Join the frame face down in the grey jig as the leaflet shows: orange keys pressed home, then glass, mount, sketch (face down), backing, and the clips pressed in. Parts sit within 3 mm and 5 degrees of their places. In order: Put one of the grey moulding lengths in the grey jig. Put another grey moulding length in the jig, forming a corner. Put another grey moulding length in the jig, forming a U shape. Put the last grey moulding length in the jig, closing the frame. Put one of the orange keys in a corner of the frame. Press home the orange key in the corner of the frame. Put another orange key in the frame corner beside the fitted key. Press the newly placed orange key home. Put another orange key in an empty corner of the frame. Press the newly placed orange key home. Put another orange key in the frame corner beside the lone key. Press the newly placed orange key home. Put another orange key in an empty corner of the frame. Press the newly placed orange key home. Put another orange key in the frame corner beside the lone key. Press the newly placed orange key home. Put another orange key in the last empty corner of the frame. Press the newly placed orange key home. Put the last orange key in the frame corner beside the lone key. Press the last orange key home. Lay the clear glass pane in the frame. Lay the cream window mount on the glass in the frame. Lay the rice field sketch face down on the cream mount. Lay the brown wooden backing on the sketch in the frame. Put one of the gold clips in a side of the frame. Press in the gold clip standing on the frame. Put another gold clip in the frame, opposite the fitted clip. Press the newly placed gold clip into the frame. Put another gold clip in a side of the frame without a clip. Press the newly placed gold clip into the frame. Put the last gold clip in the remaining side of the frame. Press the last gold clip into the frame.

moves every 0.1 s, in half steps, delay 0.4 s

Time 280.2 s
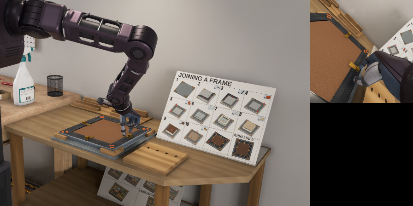C517 R482633583500600500550500587015t513520604i513559606m505536562r492533555l482532550e492538523

R472396533500484500500
R472394533500484500500
R474400531500486500500
R481432520500490500500
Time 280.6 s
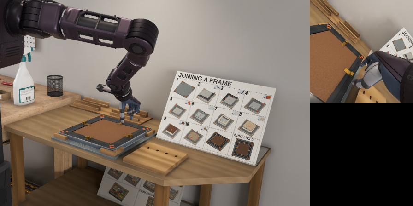C517 R481618585500600500547500588028t513511604i512568606m505536562r492533555l482532550e492532516

hold
R497496503
hold
hold
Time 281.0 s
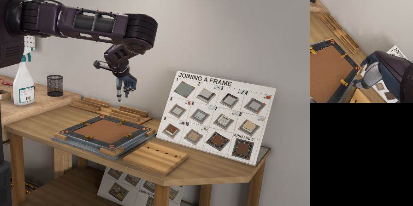C517 R477600590500600500538500592029t513511604i512568606m505536562r492533555l482532550e492528511

hold
hold
hold
hold
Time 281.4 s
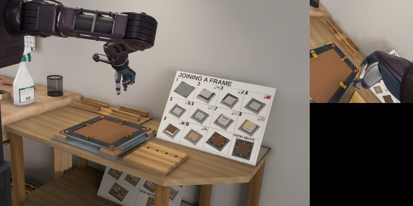C517 R475594592500600500536500593029t513511604i512568606m505536562r492533555l482532550e492528511

hold
hold
hold
R498500501
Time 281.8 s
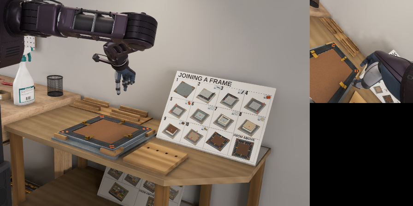C517 R475594592500600500536500593029t513511604i512568606m505536562r492533555l482532550e492528511

hold
hold
hold
hold
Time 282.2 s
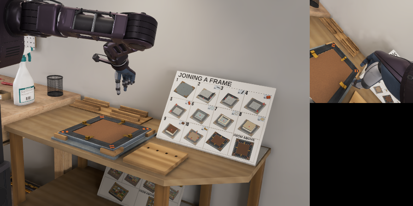C517 R475594592500600500536500593029t513511604i512568606m505536562r492533555l482532550e492528511

done
